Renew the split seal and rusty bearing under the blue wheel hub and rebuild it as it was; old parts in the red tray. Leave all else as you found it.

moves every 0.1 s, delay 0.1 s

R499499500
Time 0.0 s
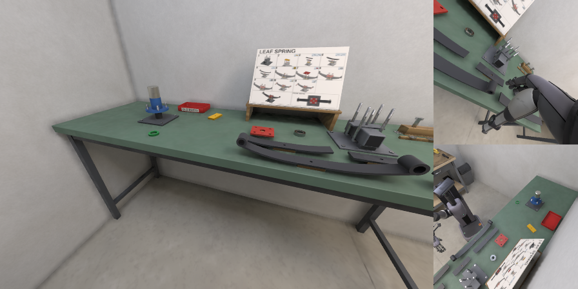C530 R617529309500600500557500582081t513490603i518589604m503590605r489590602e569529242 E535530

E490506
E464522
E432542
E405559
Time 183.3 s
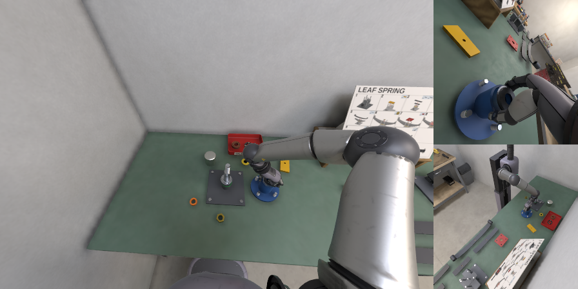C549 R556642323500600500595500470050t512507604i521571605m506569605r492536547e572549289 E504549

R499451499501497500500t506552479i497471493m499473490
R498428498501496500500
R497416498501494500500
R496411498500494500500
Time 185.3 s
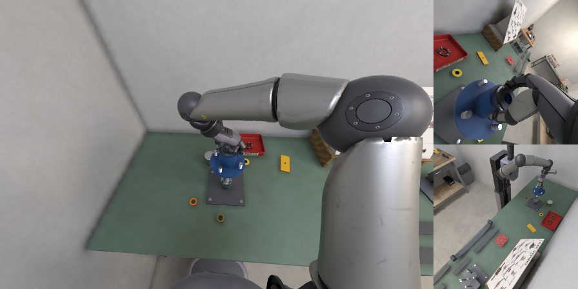C549 R510593325500600500600500495050t512507604i520571605m506569606r492536547e543526283 E504549

hold
hold
hold
hold
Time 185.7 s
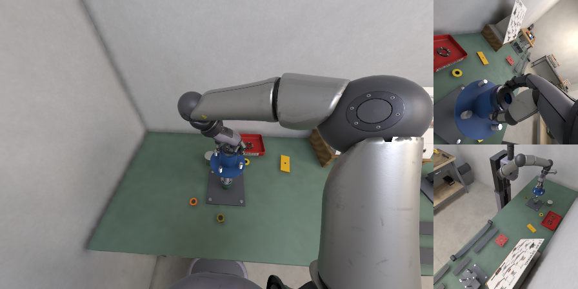C549 R510593325500600500600500495050t512507604i520571605m506569606r492536547e543526283 E504549

R500494497
hold
hold
hold
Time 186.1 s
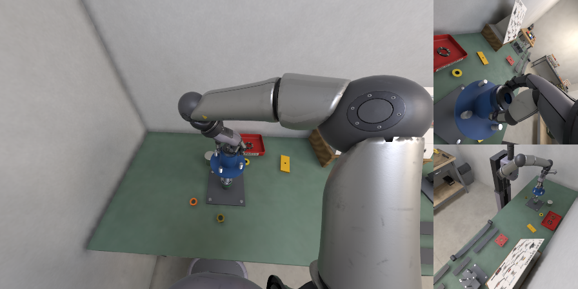C549 R510593325500600500600500495050t512507604i520571605m506569606r492536547e544526283 E504549

R501497497
R501503497
R501519497
R500533498
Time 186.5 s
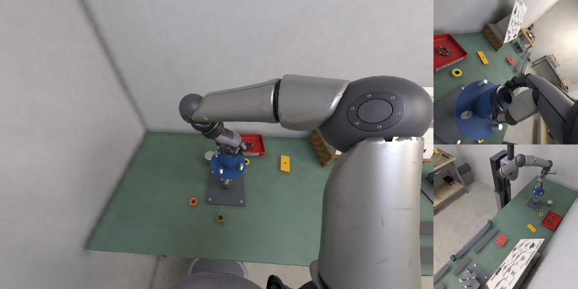C549 R511596324500600500600500495050t512507604i520571605m506569606r492536547e544527284 E504549

R500542498
R499542499
R499535498
R499525497
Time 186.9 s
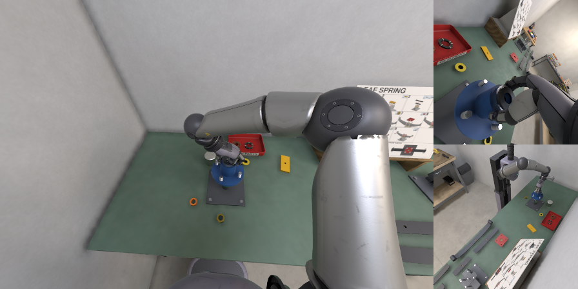C549 R511612324500600500600500495050t512507604i520571605m506569606r492536547e542533288 E504549

R499512497
hold
hold
hold
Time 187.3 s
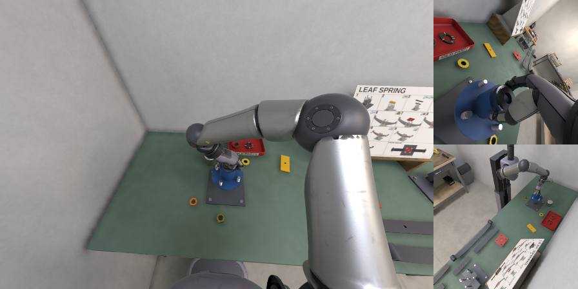C549 R511617324500600500600500495050t512507604i520571605m506569606r492536547e541535290 E504549

hold
hold
R500494497501499499500
R500495497502499498500
